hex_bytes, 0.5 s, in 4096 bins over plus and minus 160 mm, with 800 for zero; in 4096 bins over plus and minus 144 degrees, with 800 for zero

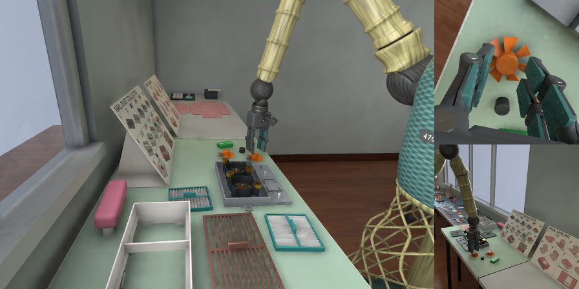R 173 368 931, 0 100 0, -93 0 -37, 40. Base. Camera 426, 1 36 93, 100 -4 0

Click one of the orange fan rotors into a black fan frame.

7F580791C800800800A45800800800
